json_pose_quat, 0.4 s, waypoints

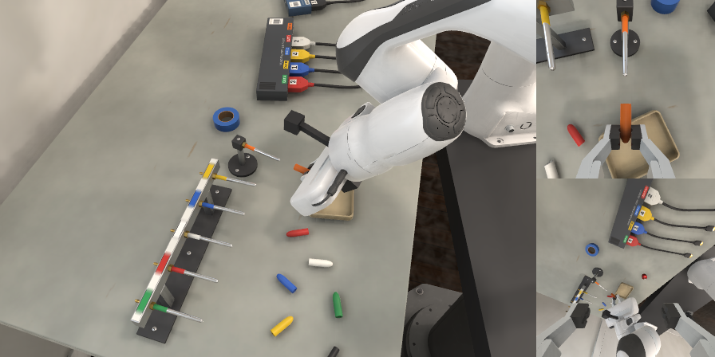R 513 -383 346, 3 8 -100, -92 -39 -6, 80. L 458 -75 74, 53 -26 -80, -44 -90 0, 11. Camera 462 362 646, 10 -59 -80, -99 -9 -6
{"right": {"position": [0.513, -0.383, 0.346], "rotation": [0.042, -0.833, 0.552, 0.010], "gripper": 0.080}, "left": {"position": [0.458, -0.075, 0.074], "rotation": [0.071, 0.926, -0.212, 0.305], "gripper": 0.011}}

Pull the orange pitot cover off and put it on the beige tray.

{"right": {"position": [0.512, -0.383, 0.346], "rotation": [0.041, -0.833, 0.552, 0.009]}, "left": {"position": [0.412, -0.074, 0.051], "rotation": [0.075, 0.925, -0.258, 0.268], "gripper": 0.000}}
